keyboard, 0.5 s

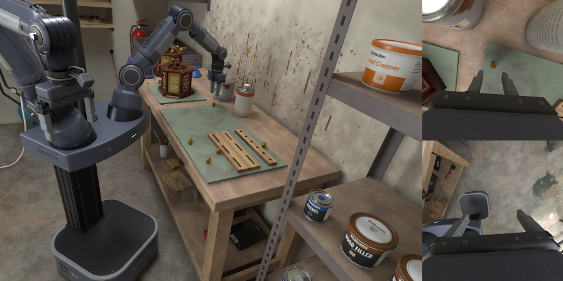R -321 359 614, 0 100 0, -46 0 -89, 110. L 76 565 1490, 0 100 0, 58 0 -81, 42. Base. Camera 1546, 5 51 86, 100 -10 0

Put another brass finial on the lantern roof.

L> d2 f25 s2
